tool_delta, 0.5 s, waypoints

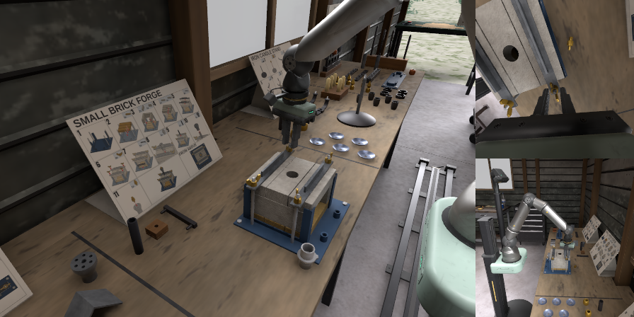R 148 395 744, 0 100 -1, -66 0 75, 21. Base. Camera 556, 0 52 86, 100 0 0

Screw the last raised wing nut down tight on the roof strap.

R500500507500500578500 B500500500
